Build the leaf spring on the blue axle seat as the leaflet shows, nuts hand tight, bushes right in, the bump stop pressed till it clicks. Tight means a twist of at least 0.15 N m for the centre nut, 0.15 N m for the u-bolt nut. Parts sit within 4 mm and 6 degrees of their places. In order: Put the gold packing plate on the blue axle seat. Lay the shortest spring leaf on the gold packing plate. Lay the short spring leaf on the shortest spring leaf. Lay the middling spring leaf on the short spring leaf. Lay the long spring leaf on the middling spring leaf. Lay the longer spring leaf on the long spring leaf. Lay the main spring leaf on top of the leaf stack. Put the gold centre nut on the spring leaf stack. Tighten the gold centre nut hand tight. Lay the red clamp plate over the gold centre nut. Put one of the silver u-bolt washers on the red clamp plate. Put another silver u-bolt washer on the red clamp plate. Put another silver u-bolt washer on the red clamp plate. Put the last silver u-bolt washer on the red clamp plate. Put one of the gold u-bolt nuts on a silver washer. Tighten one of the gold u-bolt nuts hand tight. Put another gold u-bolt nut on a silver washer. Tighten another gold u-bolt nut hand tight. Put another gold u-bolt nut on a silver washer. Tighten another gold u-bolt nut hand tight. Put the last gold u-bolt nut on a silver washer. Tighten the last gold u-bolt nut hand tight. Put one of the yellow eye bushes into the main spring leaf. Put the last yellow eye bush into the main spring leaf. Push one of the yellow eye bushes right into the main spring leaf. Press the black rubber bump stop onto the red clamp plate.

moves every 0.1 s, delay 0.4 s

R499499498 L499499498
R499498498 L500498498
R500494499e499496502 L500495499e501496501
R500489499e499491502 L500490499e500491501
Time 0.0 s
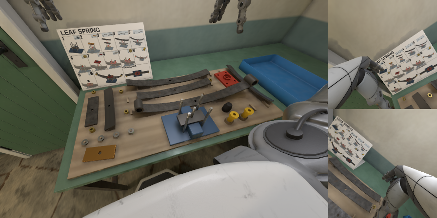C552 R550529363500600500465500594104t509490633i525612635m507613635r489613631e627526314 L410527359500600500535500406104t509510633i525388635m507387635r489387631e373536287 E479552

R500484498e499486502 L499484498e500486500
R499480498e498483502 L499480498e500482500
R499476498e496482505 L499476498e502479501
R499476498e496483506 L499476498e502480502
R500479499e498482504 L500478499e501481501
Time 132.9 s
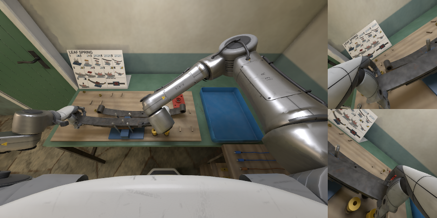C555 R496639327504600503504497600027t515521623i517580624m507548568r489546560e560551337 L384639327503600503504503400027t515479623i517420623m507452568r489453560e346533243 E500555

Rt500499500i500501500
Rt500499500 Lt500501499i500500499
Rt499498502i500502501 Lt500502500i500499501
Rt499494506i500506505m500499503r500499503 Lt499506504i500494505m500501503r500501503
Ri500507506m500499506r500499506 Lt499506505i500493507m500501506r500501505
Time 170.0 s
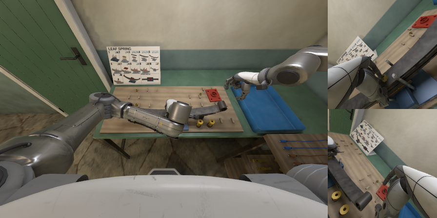C555 R586605347500600501465499594038t513513628i516589629m507547580r489543572e646516263 L512640338483598505504505400018t516471622i517421625m507453580r489457571e435599322 E500555

L475499487
L491500476
L513500480e518505499
L527500493
L522499511
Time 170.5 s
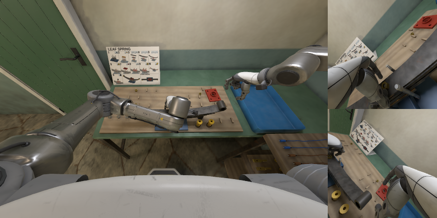C555 R586605347500600501465499594038t513513628i516589629m507547580r489543572e645516264 L507640343483599504503505400017t516473622i517427624m507453580r489457571e428597323 E500555

L507499522
L485499519
L471499505e473495500
L474500487e480501497
L491500476e497506496
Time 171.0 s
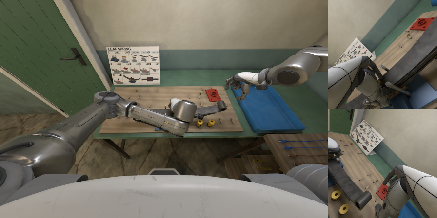C555 R586605347499600501465499594038t513513628i516589629m507547580r489543572e644516263 L514640343482598504503505400016t516472622i517427624m507453580r489457571e435597323 E500555

L514500480
L527499493
L522499511
L507499522
L484499519e483490505
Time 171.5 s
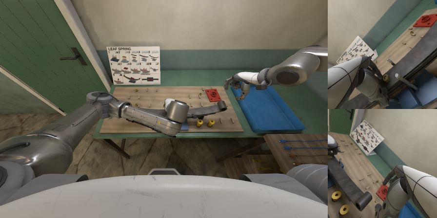C555 R586605347500600501465499594038t513513628i516589629m507547580r489543572e646516263 L510640338483598505503505400017t516472622i517425624m507453580r489457571e432599322 E500555

L471499505
L475500488
L491500476
L513499480
L527499493e528501502
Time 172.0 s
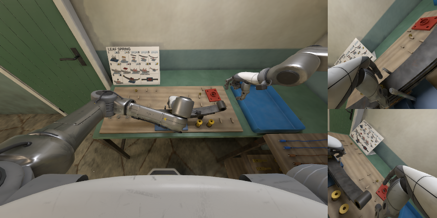C555 R586605347499600501465499594038t513513628i516589629m507547580r489543572e644516264 L509640344483598504503505400020t515476622i517427624m507453580r489457571e429596324 E500555

L522499511e520492506
L507500522
L484499518
L471499505
L475499488
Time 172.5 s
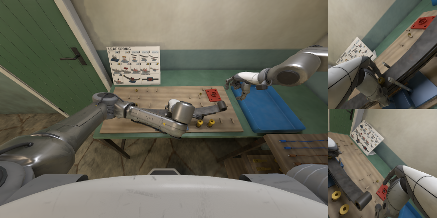C555 R586605347499600501465499594038t513513628i516589629m507547580r489543572e645516263 L514640340483598504503505400016t516472622i517425624m507453580r489457571e436598323 E500555

L491500476e498506496
L513500480
L527500494
L522499511
L507499522i501506498
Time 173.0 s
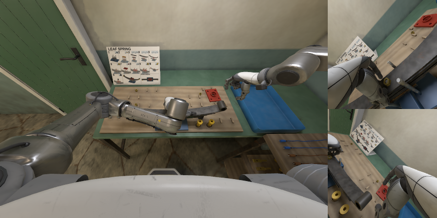C555 R586605347500600501465499594038t513513628i516589629m507547580r489543572e646516264 L508640340484599505503505400016t516472622i517427624m507453580r489457571e429598322 E500555

L485498518e484491504
L471499505e473494501
L475500487
L491500476i500500501
L513499480
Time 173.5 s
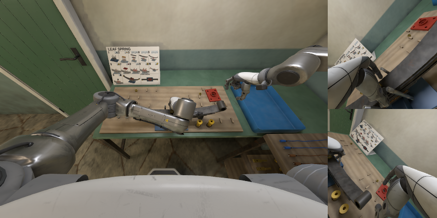C555 R586605347499600501465499594038t513513628i516589629m507547580r489543572e644516263 L512640344483598504503505400018t516474622i518427623m507453580r489457571e433597323 E500555

L526500493
L522500511i500502499e520494505
L507500522e504488507
L485498519
L471499505
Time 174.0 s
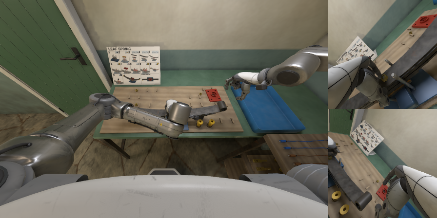C555 R586605347500600501465499594038t513513628i516589629m507547580r489543572e646516263 L512641338483598505504505400018t516472622i516421626m507453580r489457571e434599322 E500555

L475499487
L489500477
L502500487
L508500503e508496504
L509499508
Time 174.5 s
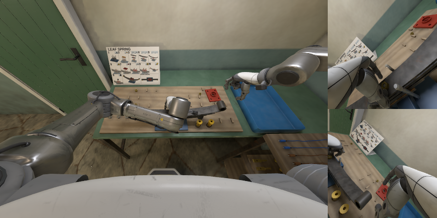C555 R586605347500600501465499594038t513513628i516589629m507547580r489543572e645516264 L507641343483598504503505400017t516473622i517427624m507453580r489457571e428598323 E500555

L507499503
hold
L500499499
hold
hold
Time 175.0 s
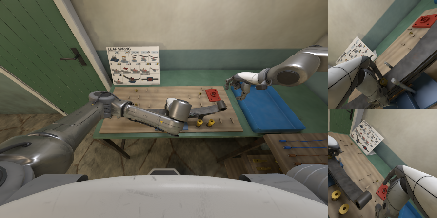C555 R586605347499600501465499594038t513513628i516589629m507547580r489543572e645516263 L510641341483598504503505400016t516472622i517427624m507453580r489457571e431598323 E500555

hold
L494499499
L489498498
L489499492
L495499487
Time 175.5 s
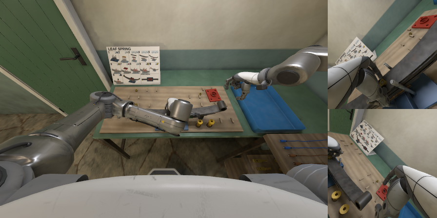C555 R586605347500600501465499594038t513513628i516589629m507547580r489543572e645516263 L511641341483598504503505400016t516472622i517427624m507453580r489457571e432598323 E500555

L511500489499500501500
L524500497
L522500512e520493505
L507499522e503488507
L485498518i501503499e484491504
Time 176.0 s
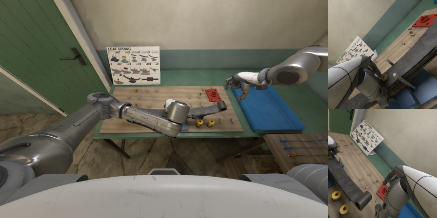C555 R586605347500600501465499594038t513513628i516589629m507547580r489543572e645516263 L509641338483598504503505400017t516472622i517424624m507453580r489457571e431599322 E500555

L472499505501500499500i500501500e473497500
L475499488
L491500476i500499500
L513500480
L527500493
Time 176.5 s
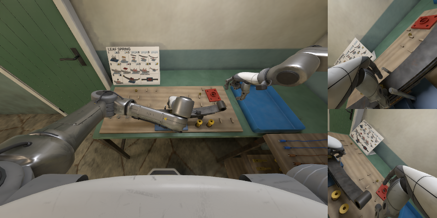C555 R586605347499600501465499594038t513513628i516589629m507547580r489543572e644516264 L509641344482598504503504400019t515476623i518428623m507453580r489457571e430596324 E500555

L522499511e520493505
L507499522i501506498e504489507
L485499519e484491504
L472499505i500501500e473498499
L474499487i500500501e480503496
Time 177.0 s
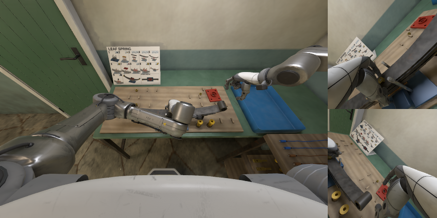C555 R586605347499600501465499594038t513513628i516589629m507547580r489543572e645516263 L514641340482598504503505400016t516472622i518425624m507453580r489457571e436599323 E500555

L490500476e497508495
L513500480e518507498
L527500493e528502501
L522499511
L507500522i501506498
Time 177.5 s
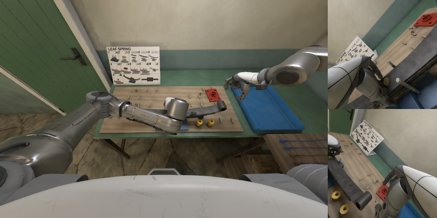C555 R586605347500600501465499594038t513513628i516589629m507547580r489543572e646516264 L507641340483598504503505400016t516472622i518427624m507453580r489457571e429598322 E500555

L485499518
L471499505i500500499
L474500488i500499500e479502497
L491500476e497505497
L513499480
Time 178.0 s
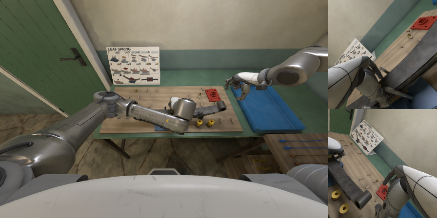C555 R586605347499600501465499594038t513513628i516589629m507547580r489543572e644516264 L512641344482598504503504400018t516474622i518427623m507453580r489457571e433597323 E500555

L527499493
L522499511i500502500
L507500522i501506499
L484499518e483491504
L470500507e472494501
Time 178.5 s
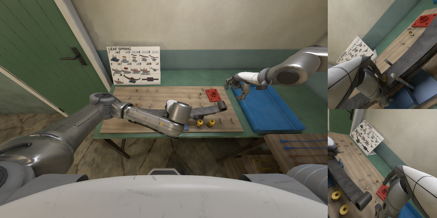C555 R586605347500600501465499594038t513513628i516589629m507547580r489543572e646516263 L512641339483598504504505400018t516472622i517422624m507453580r489457571e435599322 E500555

L476501489i500499500
L492500476t501495500i500499500
L514499479
L527499492
L522499511t500501500e520493506
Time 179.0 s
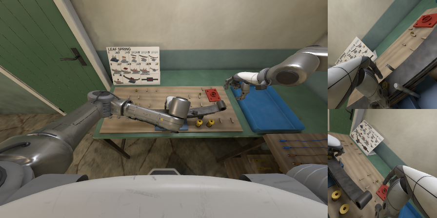C555 R586605347500600501465499594038t513513628i516589629m507547580r489543572e645516264 L507641343483598504503505400016t516472622i518427624m507453580r489457571e429597323 E500555

L507500522i501506498
L485499519i500503499
L470500507i500501500
L475501489t501493499
L492500476t501495500e498506496
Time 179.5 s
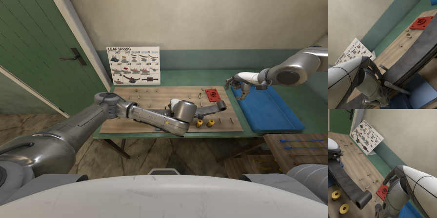C555 R586605347499600501465499594038t513513628i516589629m507547580r489543572e644516264 L514641343482598504503504400023t515479623i518426623m507453580r489457571e435597324 E500555

L514499479
L527499492
L522499511t500501500
L507499522i501507498
L485499519e484490505
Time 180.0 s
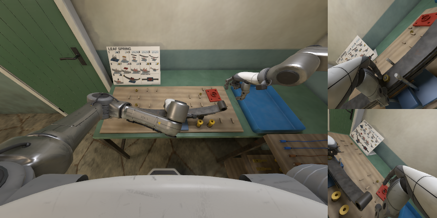C555 R586605347500600501465499594038t513513628i516589629m507547580r489543572e646516263 L509641338483598504503505400015t516471622i517425624m507453580r489457571e432599322 E500555

L471500507i500501500
L476501489t501494499i500499500
L490500477t501495499
L503499486t500498500
L508499502
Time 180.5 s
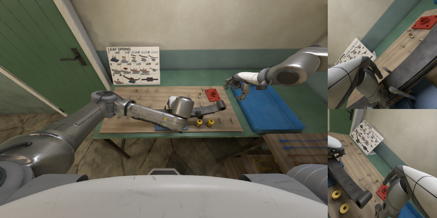C555 R586605347499600501465499594038t513513628i516589629m507547580r489543572e644516264 L509641345482598504503505400019t515476622i518427623m507453580r489457571e430597324 E500555

L509499507t500501500
L507499503t500501500
L504499500
hold
hold
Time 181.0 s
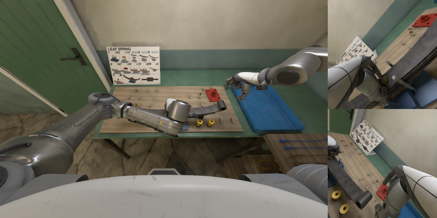C555 R586605347499600501465499594038t513513628i516589629m507547580r489543572e645516264 L509641341482598504503505400015t516471622i518426623m507453580r489457571e431599322 E500555

hold
hold
L499500499500498500500
L498500499500497500500
L498499499500496500500
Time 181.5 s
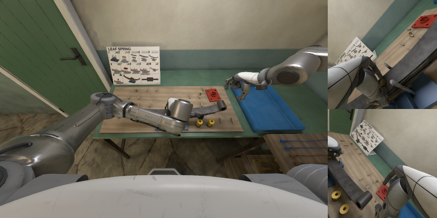C555 R586605347500600501465499594038t513513628i516589629m507547580r489543572e645516263 L511641341482598504503505400016t516471622i518426623m507453580r489457571e432599322 E500555

L498499499500496500500e503499501
L499500499
hold
hold
Lt500499500i500501500
Lt500496500i500504500
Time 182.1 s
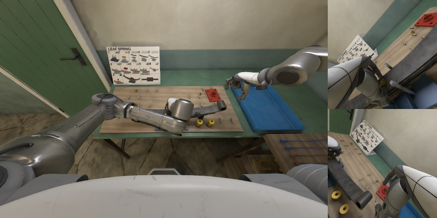C555 R586605347500600501465499594038t513513628i516589629m507547580r489543572e645516263 L510641341482598503509505400016t516471622i518426623m507453580r489457571e433599322 E500555

hold
Lt501496501i501504501
Lt501496500i501504500
Lt501496500i501505500
L499500499500501500500t501496500i500505500
L499500499500506500500t500501500i499500500
L499500498500513500500t501490497i502510496m500500498r500500499
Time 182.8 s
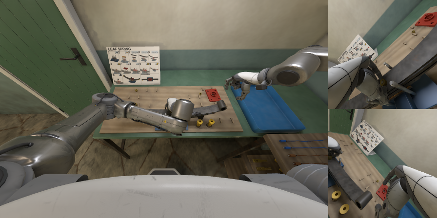C555 R586605347500600501465499594038t513513628i516589629m507547580r489543572e645516263 L511641341482598503509505400009t517467622i518430624m507453580r489457571e434599322 E500555

L499500498500516500500t502480492i504519489m500500496r500500497
L499499499500517499500t503473488i506527484
L499499499500517499500t502474488m500500497r500500497
L499499499500516500500t503473488m500500497r500500497e483486505
L500499499500516500500t503473488m500500497r500500497
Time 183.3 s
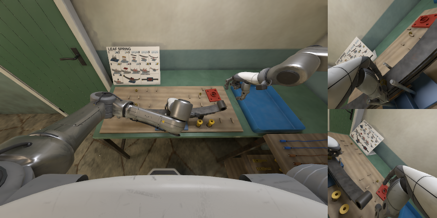C555 R586605347499600501465499594038t513513628i516589629m507547580r489543572e645516263 L511641341482598505497505400005t517464622i519433624m507452579r489457570e430596323 E500555

L500499499500516499500t503473488m500500497r500500497
L499499499500510499500t503473487m500500497r500499497
Lt503473487m500500497r500499497
L500499499501501500500t503473488m500500497r500499497
Lt503473488m500500497r500499498
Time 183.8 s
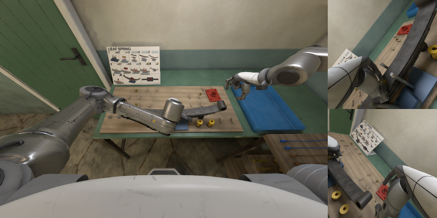C555 R586605347500600501465499594038t513513628i516589629m507547580r489543572e645516263 L511641342484598509468504405004t517464622i518434623m507452574r489457565e421590325 E500555

Lt503473487m500499498
Lt503473487r500498499
Lt503473487m500499499
Lt503473488
Lt503473488
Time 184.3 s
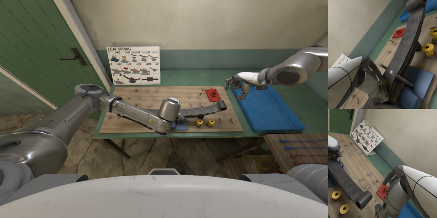C555 R586605347500600501465499594038t513513628i516589629m507547580r489543572e645516263 L511641342485598510463504407004t517463622i518434623m507452568r489455561e420590325 E500555

Lt503473487
Lt501479491i504521489
Lt500493498i501508497
Lt500501500i499500500
Li499499500
Lt500501500
Lt500501500i500499500
Lt500503500i500497500
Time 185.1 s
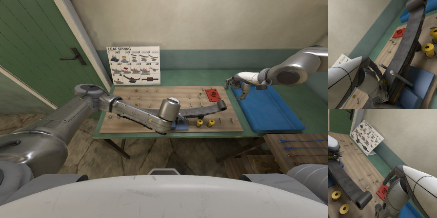C555 R586605347500600501465499594038t513513628i516589629m507547580r489543572e645516263 L511641342485598511463504407005t517464622i519434624m507451568r489453560e420590325 E500555

Lt499507500i499494500m500501504r500501503
Lt499506500i499493499m500502507r500501506
Li499497499m500502508r500501506
Li500501500m500501507r500501506
L499499499500497500500t500502500m500500505r500502505
L499500499500494500500r500502504
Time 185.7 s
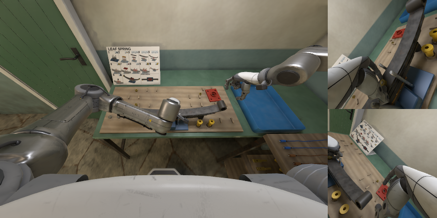C555 R586605347500600501465499594038t513513628i516589629m507547580r489543572e645516263 L511641342485598511462505407013t516469622i518427624m507452570r489454562e420590325 E500555

L499500499500490500500t500501500m500499502
L499499499500487500500t500499500e513506499
L499499499500485500500t500499501
L500499499501483500500
L500500499501482500500
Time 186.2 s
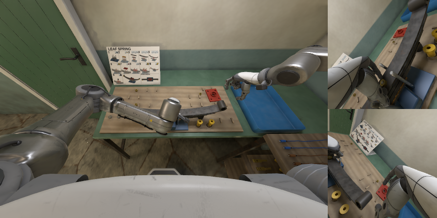C555 R586605347500600501465499594038t513513628i516589629m507547580r489543572e645516263 L511641342485598510468505405016t516473622i517427624m507453579r489457571e422592325 E500555

L499500499500482501500
L499500499500483501500e519504500
L500500499500482500500e520478514
L500500499500482500500e520459523
L499500500500482501500t500501500e522457521
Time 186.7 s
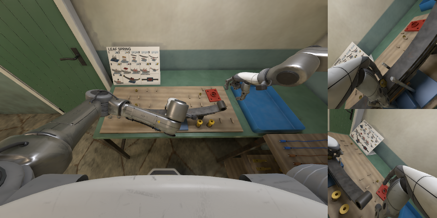C555 R586605347500600501465499594038t513513628i516589629m507547580r489543572e645516264 L511641342483598505497505400016t516472622i518427624m507453580r489457571e431598323 E500555

L499500500500482501500e522462516
L499499500500482500500e521467512
L499499499500483500500t500501501e518476508
L499499499500485500500e516482505
L499499499500489500500e512488503
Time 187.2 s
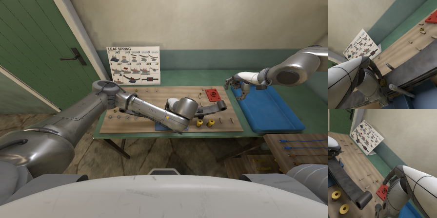C555 R586605347500600501465499594038t513513628i516589629m507547580r489543572e645516264 L511641341482598499529505404015t516471622i518427624m507453580r489457571e441582331 E500555

L499499499500492501500e508491502
L499500499
hold
L499500499500500500500
Lt500499500i500502500
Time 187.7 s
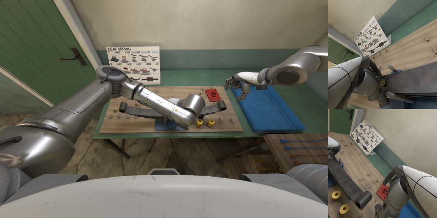C555 R586605347500600501465499594038t513513628i516589629m507547580r489543572e645516263 L511641341483598495552505415016t516472622i518427624m507453580r489457571e447573333 E500555

Lt501495500i501505500
hold
Lt501495500i501505500
Lt500496500i500505500
Lt501496500i499500500
L499500499500501500500t500499500i500501500
L499500499500506500500t501490497i502511495m500500499r500500499e500488503
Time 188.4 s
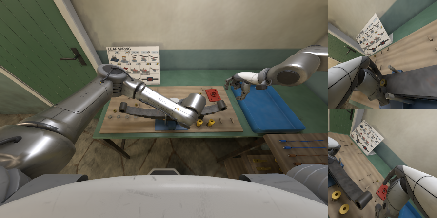C555 R586605347500600501465499594038t513513628i516589629m507547580r489543572e645516263 L511641341483598495554505416009t517468622i518431624m507453580r489457571e448573333 E500555

L499500499500512500500t502480492i504521489m500500496r500500497e500475506
L499499499500515500500t503473488i506527484e500469507
L499499499500515499500t502474488m500500497r500500497e499469506
L499499499500515499500t503473488m500500497r500500497
L499499499500516500500t503473488m500500497r500500497
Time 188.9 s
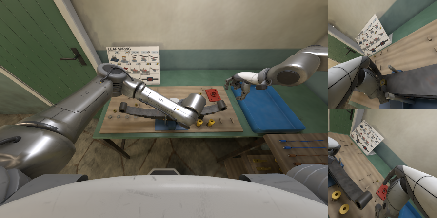C555 R586605347500600501465499594038t513513628i516589629m507547580r489543572e645516264 L511641341482598496549505413005t517465622i518434623m507453579r489457570e448568335 E500555

L499499499500516500500t503473488m500500497r500500497
L499499499500515500500t503473488m500500497r500499497
L499499499500510500500t503473488m500500497r500499497
Lt503473488m500500497
Lt503474488m500500497r500499498
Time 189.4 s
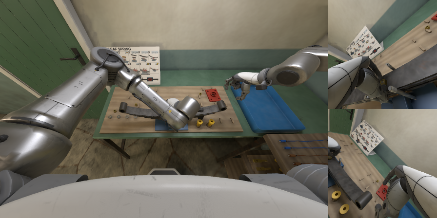C555 R586605347500600501465499594038t513513628i516589629m507547580r489543572e645516263 L511641341482598500523505403004t517464622i518434623m507452573r489457565e445559336 E500555

Lt503474488m500499498
Lt503473488r500499499
Lt503473488r499498499
Lt503473488
Lt502474488
